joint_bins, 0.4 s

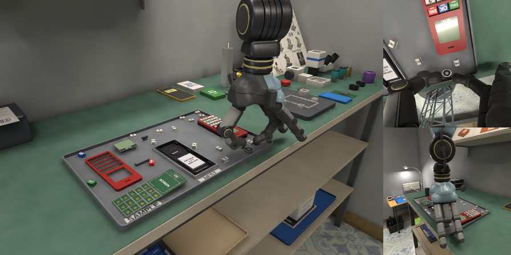R joints 61 75 0 107 -13 -1 83, 310 -462 21, 0 0 -100, -66 -75 0, 21, tips 0 -23 157, 30 119 162, 0 21 160, -30 124 157. Torso joints 851. Camera 170 102 345, 41 -80 -44, -89 -46 0

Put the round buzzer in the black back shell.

128 130 128 126 128 128 128 35 128 128 128 128 128 128 128 128 128 128 128 128 128
